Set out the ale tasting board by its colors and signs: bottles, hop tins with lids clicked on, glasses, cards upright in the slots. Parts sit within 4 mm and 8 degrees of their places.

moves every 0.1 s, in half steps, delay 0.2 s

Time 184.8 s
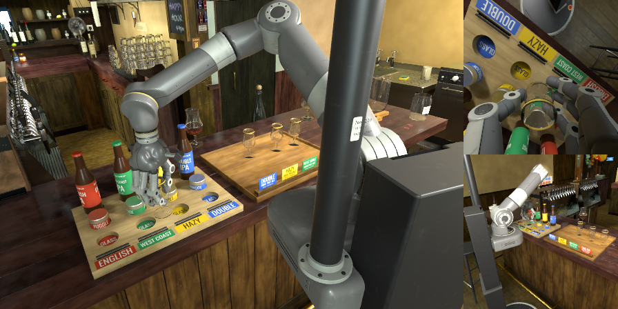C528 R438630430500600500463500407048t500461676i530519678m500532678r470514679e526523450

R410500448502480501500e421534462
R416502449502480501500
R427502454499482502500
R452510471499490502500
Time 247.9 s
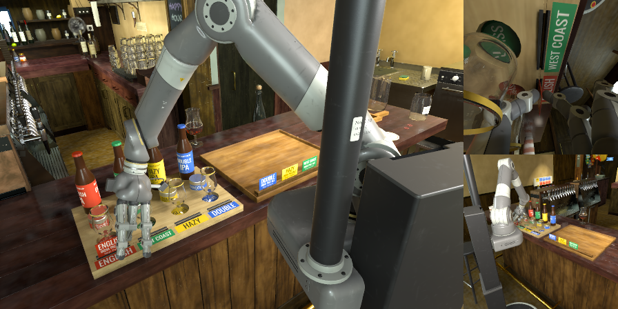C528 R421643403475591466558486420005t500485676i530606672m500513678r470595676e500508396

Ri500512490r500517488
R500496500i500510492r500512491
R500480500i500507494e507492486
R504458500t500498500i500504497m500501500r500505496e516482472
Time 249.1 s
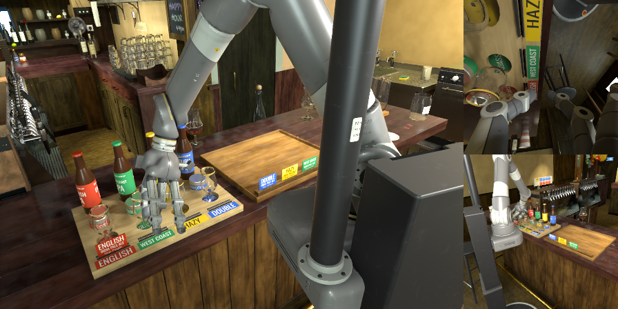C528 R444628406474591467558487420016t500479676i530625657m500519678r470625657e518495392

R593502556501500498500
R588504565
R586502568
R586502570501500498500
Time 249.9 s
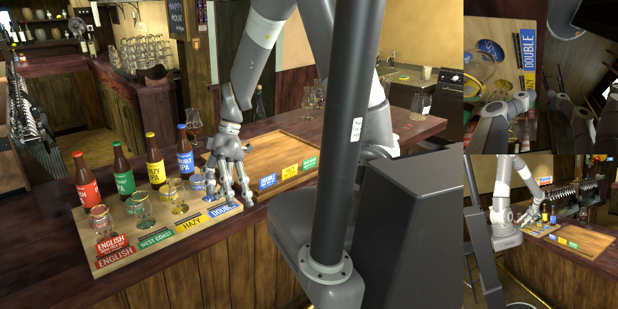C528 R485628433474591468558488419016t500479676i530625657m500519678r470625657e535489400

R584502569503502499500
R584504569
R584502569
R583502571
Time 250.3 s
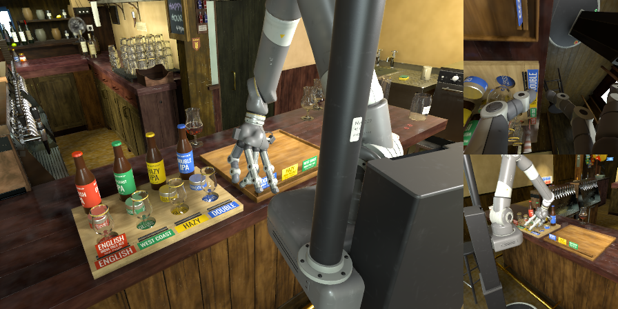C528 R504629448473591469557489419016t500479676i530625657m500519678r470625657e537490407

R583502571
R584502569
R584502569
R584502569503500499500
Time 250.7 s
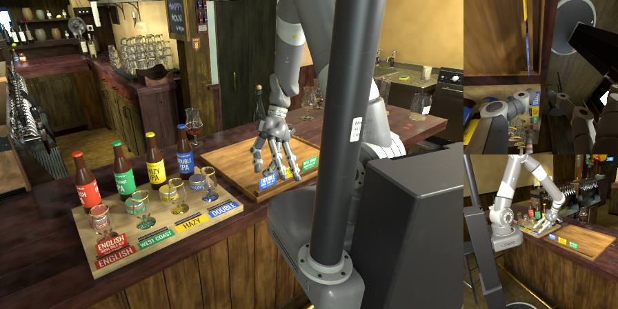C528 R522629464473591469557489419016t500479676i530625657m500519678r470625657e538493417

R584502569
R584502569
R584502569
R584502569502502501500
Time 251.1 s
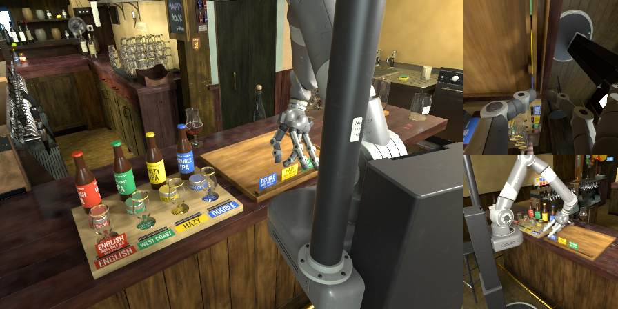C528 R541630480473592470557490419016t500479676i530625657m500519678r470625657e541498429

R584502569
R582502568
R579502565
R573502559
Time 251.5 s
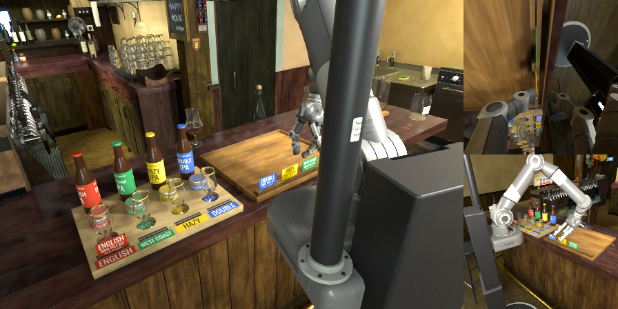C528 R560630495473591470557490418016t500479676i530625657m500519678r470625657e547506442

R554508543503500499500
R530514524
R511510510
R501504503
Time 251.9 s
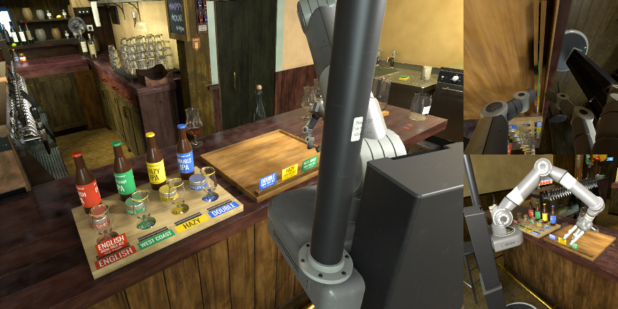C528 R574631507473592470557490418016t500479676i530625657m500519678r470625657e554514453

R500500500
hold
hold
hold
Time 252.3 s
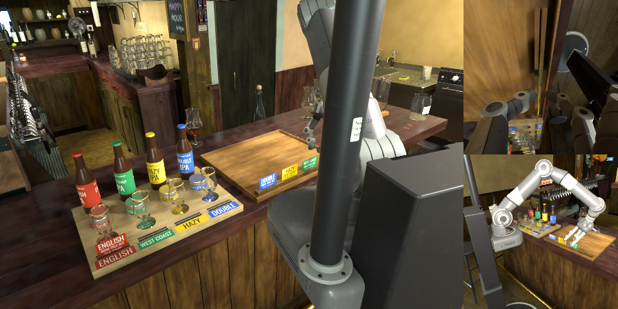C528 R575632508473592471557491418016t500479676i530625657m500519678r470625657e555516454

hold
R503512499
R504526500
R504538502
R504542502
R503536499
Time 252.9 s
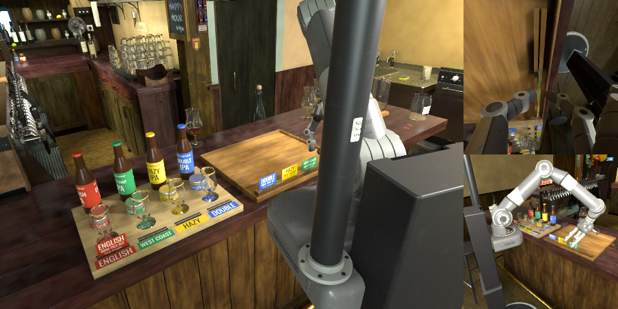C528 R575635508473592471557491418016t500479676i530625657m500519678r470625657e555517455

R500526500
R499514497
hold
hold
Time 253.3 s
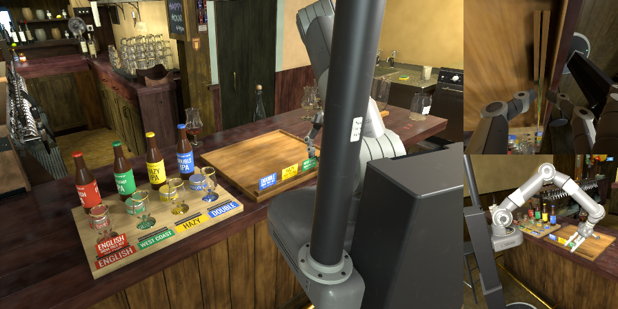C528 R576643508473592471557491418016t500479676i530625657m500519678r470625657e555521458

hold
Rt500504500m500495500
hold
Rt500504500m500494500
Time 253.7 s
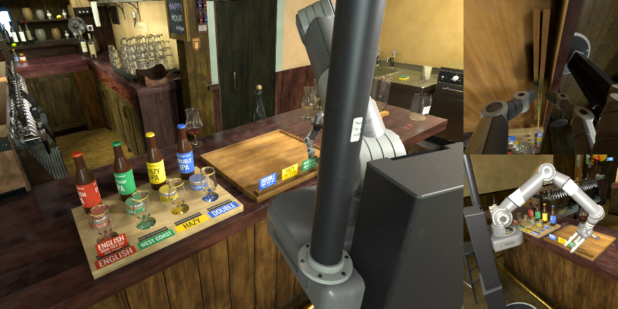C528 R576643508473592471557491418016t500479676i530625657m500519678r470625657e555521458

R500500500t500504500m500494500
Rt500504500m500494500
Rt500504500m500494499
Rt500504500
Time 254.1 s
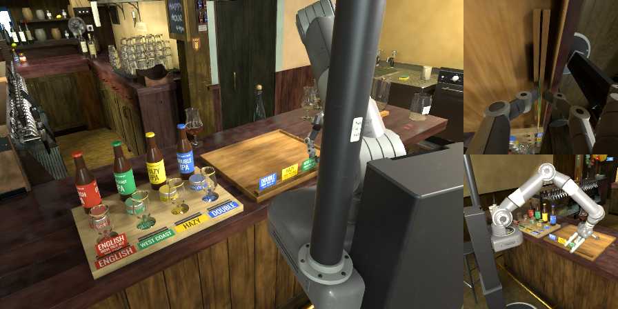C528 R576643508473592471557491418004t500484676i530625657m500512678r470625657e555521458

Rt500502500m500499500
Rt500503498i500499501m500493497r500499501
Rt500507497i500495504m500487494r500495504
Rt500510495i500492507m500482491r500491507
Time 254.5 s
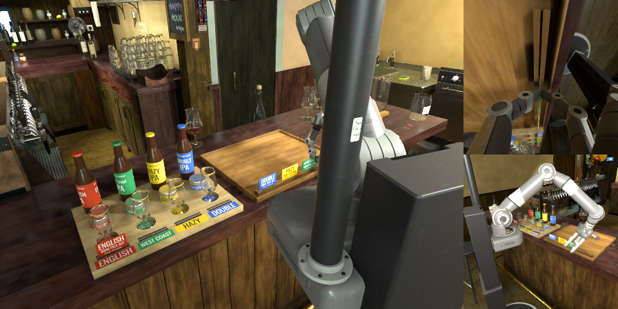C528 R576643508473592471557491418000t500486676i530625657m500509678r470625657e555521458

Ri500492506r500492507
Ri500492506r500492506
Ri500492506r500492506
Ri500492505r500492506
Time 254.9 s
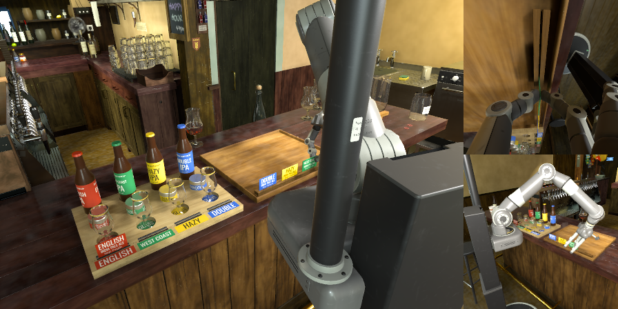C528 R576643508473592471557491418000t500487675i530617664m500507677r470617664e555521458

R500496500i500492505r500492505
R500480500i500492505r500493504
R498460499i500492505r500497502
R492436494i500492504r500496502
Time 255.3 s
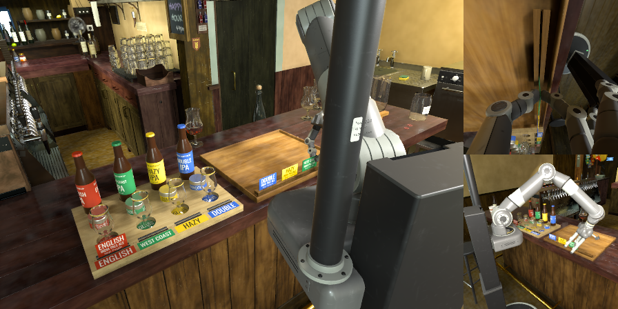C528 R576643508473592471557491418000t500487675i530607670m500507677r470607671e555521458

R480420486
R454432468r500498501
R430458453499500502500i500496502r500497501
R416480444
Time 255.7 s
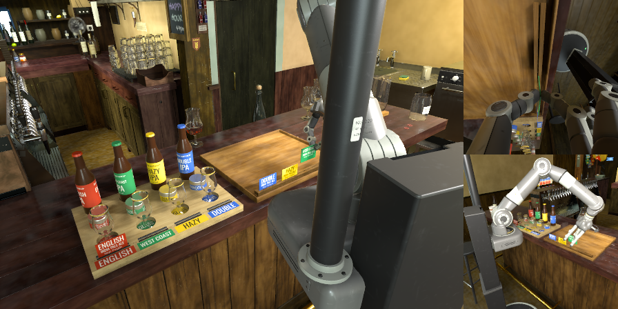C528 R572628506473592472557491418000t500487675i530598675m500507677r470602673e554514452

R413492442497500501500
R414498441t500510496r500496502
R415498441r500495502
R414498441498500504500
